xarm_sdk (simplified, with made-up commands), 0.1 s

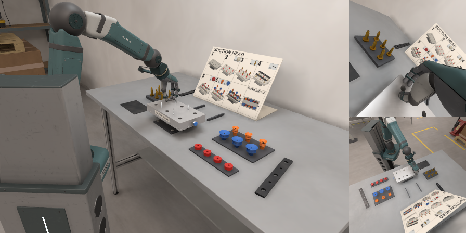R 453 -311 89, 0 0 -100, 76 -64 0, 23, tips 15 28 124, 24 66 125, 6 66 125. Base. Camera -639 -385 511, 90 4 -43, 4 -100 -1
arm.set_servo_cartesian([452.7, -311.3, 89.2, 179.9, 0.0, 49.9])
arm.set_gripper_position(204)
arm.move_thumb(15.5, 28.3, 123.5)
arm.move_index(23.9, 66.4, 124.9)
arm.move_middle(6.3, 66.4, 124.7)
base.move(0.0, 0.0, 0.0)

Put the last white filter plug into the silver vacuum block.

arm.set_servo_cartesian([455.2, -311.1, 101.2, 180.0, 0.0, 49.9])
arm.set_gripper_position(201)
arm.move_thumb(15.5, 28.6, 124.2)
arm.move_index(24.4, 65.3, 126.0)
arm.move_middle(6.3, 66.3, 125.2)
base.move(0.2, 0.0, 0.0)
